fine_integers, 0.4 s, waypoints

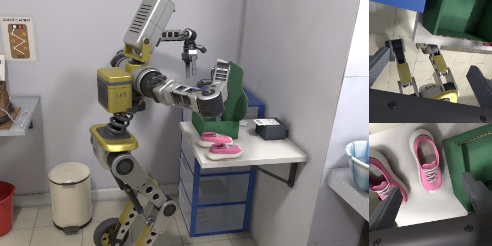R 308 -265 173, 8 19 -98, 34 92 21, 84. L 396 110 249, -10 -36 -93, -25 -89 38, 110. Base. Camera -587 -1498 722, 48 80 -37, 87 -49 5
30774,-26542,17268,5492,30348,3154,8408,39604,10975,24863,27331,-3779,-762,11000,0,0,0

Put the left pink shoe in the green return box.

31976,-26490,8877,5761,30309,3133,7309,39589,10970,24867,27332,-3779,-761,11000,11,-1,-4
